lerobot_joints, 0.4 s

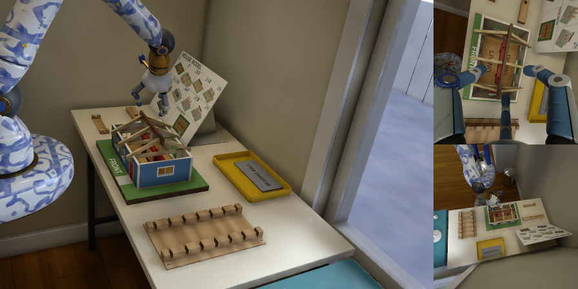R joints -3 22 6 110 33 41 2, 511 165 241, 13 41 -90, 96 -30 0, 72, tips 0 -46 146, 37 22 146, -37 21 147. Torso joints 577. Base. Camera 43 -1010 764, 47 76 -46, 88 -46 13
{"j1.pos": -3.2, "j2.pos": 21.8, "j3.pos": 6.1, "j4.pos": 110.2, "j5.pos": 32.6, "j6.pos": 41.1, "j7.pos": 2.3, "grip.pos": 50, "thumb_x.pos": 0.0, "thumb_y.pos": -46.1, "thumb_z.pos": 146.5, "index_x.pos": 37.1, "index_y.pos": 21.5, "index_z.pos": 146.3, "middle_x.pos": -36.8, "middle_y.pos": 21.3, "middle_z.pos": 146.7, "t1.pos": 577.1, "forward.pos": 0.0, "left.pos": 0.0, "turn_left.pos": 0.0}

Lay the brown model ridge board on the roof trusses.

{"j1.pos": 2.1, "j2.pos": 11.1, "j3.pos": 7.7, "j4.pos": 121.7, "j5.pos": 47.1, "j6.pos": 34.9, "j7.pos": 0.4, "grip.pos": 57, "thumb_x.pos": 0.0, "thumb_y.pos": -48.1, "thumb_z.pos": 146.5, "index_x.pos": 42.0, "index_y.pos": 24.5, "index_z.pos": 146.3, "middle_x.pos": -41.9, "middle_y.pos": 23.7, "middle_z.pos": 146.4, "t1.pos": 577.1, "forward.pos": 0.0, "left.pos": -0.1, "turn_left.pos": 0.0}
